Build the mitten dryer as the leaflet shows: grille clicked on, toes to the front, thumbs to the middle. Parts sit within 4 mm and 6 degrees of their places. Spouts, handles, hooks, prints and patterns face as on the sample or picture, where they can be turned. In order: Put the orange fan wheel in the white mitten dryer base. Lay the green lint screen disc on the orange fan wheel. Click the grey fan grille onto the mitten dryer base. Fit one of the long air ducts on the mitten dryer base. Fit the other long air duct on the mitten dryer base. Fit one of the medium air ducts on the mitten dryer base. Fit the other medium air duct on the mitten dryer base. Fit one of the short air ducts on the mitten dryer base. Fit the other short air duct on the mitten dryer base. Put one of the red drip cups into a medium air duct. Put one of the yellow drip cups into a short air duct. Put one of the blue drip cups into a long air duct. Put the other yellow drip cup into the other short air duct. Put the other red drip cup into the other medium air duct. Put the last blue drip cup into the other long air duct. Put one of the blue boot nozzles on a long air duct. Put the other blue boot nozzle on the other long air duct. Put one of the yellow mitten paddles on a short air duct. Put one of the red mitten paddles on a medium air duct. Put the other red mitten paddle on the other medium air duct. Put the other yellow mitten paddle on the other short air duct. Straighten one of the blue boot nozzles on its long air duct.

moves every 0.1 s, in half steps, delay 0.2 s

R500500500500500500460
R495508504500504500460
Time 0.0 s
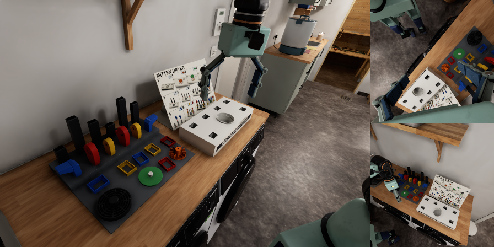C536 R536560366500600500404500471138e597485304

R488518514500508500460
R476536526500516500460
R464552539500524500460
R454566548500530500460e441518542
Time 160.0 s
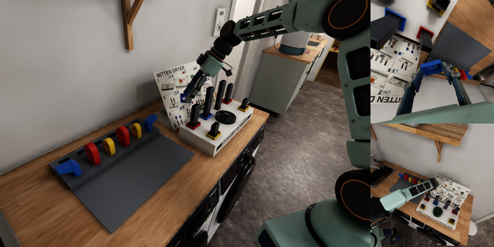C536 R516589433453588499501500400059e590505359

R570458570500532500500
R574462572500534500500
R575464570500534500500
R576468573500534500500
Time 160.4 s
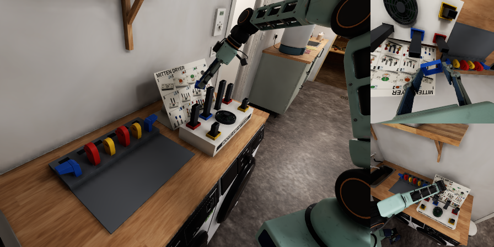C536 R532580448454588511476500403059e594505359

R575474575501534498500
R576478573501536498500
R574486572502536501500
R564510562502528501500
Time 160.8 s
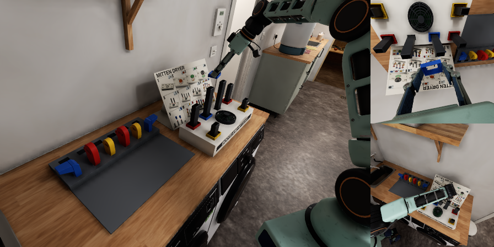C536 R548574464459589522452500412059e596508363

R548536546500520500500
R525544526501512498500
R509536508
R501520498
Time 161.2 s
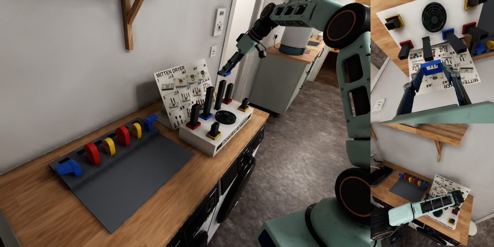C536 R559579474463589528438499421059e598512367

hold
hold
hold
R500508500
R500518500
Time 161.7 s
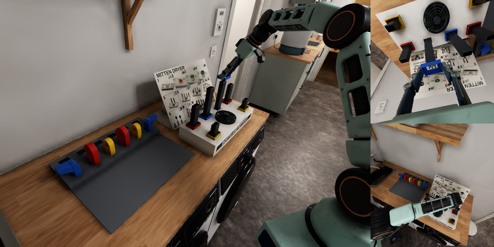C536 R559582474464589529438500421059e598512367

R501524498
R501522498
R500524500
R499532502
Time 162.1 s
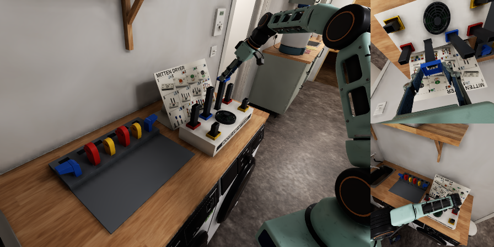C536 R559586473464589529438500421059e598512367

R500548500
R500562500
R500568500
R500570500
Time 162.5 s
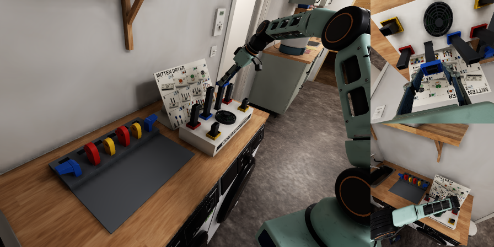C536 R559594473464589529438500421059e599514369

R500570500
R500572500
R500570500
R501566498
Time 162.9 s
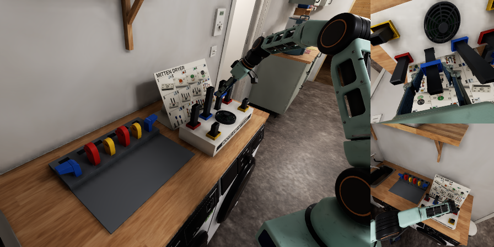C536 R559612474463589529438500421059e599519373

R501556498
R502542501
R500532500
R500524500
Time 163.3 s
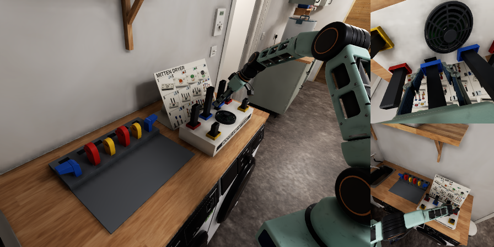C536 R559623474463589529438500421059e600523376

R500512500
hold
hold
R500500500500500500515
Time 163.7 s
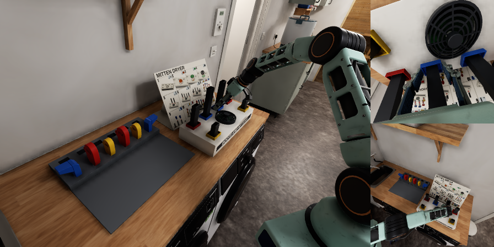C536 R559627474463588529438500421059e600525377

hold
hold
hold
hold
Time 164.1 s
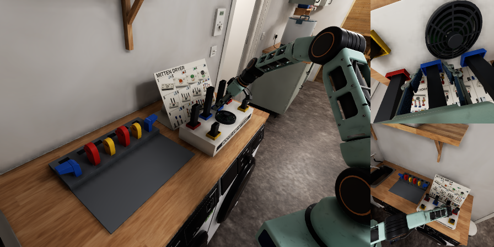C536 R559627474463588529438500421075e600525377

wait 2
R506486497
R512468491
R521450484e503462474
R525438477500500500503
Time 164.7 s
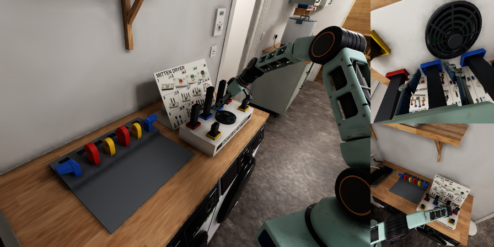C536 R560625473464589529438500421074e601522375

R519430463500496500500
R510432446500492500500
R488444424501486503500
R468458408501482503500
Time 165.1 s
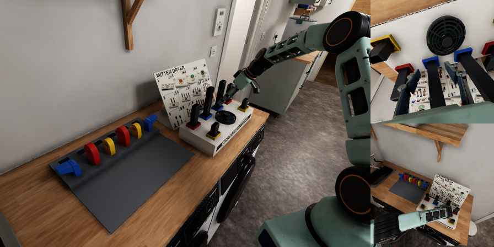C536 R565611466463588529439501420077e603511366

R456468403499480502500
R448470406499482502500
R439472410498484499500
R433472416497488498500
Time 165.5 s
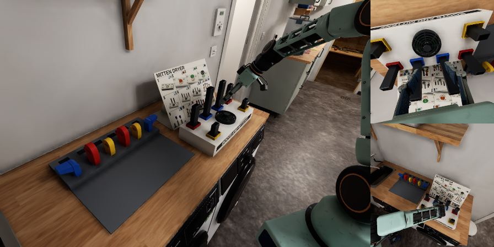C536 R557602447458587525450501413077e604499352

R421476425496492495500
R413478434495498493500
R403482449495504493500
R397488462495506493500
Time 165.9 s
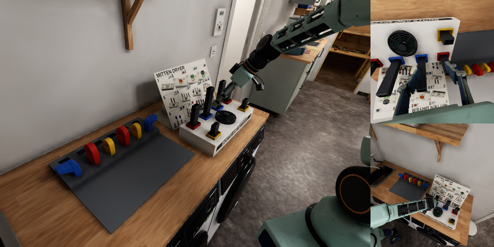C536 R542597430459589521456501410077e597493342

R394496476498508496500
R390504488500510500500
R390512499501510503500
R388518507503510506500
